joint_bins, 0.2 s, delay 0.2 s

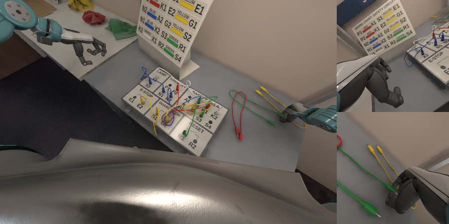R joints 46 84 -73 100 34 -41 79, 432 -527 830, 0 1 -100, 86 -51 -1, 1, tips 18 34 106, 19 57 107, 7 44 66. L joints 78 76 -71 94 104 -57 -15, 500 375 1009, -9 -15 -98, -87 50 0, 32, tips 15 -15 108, 16 -80 109, 6 -44 74. Torso joints 320. Base. Camera 125 9 1354, 44 6 -90, 14 -99 0

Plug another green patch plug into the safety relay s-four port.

146 122 141 115 185 94 76 0 128 128 128 128 128 128 128 129 127 128 128 128 128 128 128 128 86 128 128 128 128 128 128 128 128 128 128 128 128 128
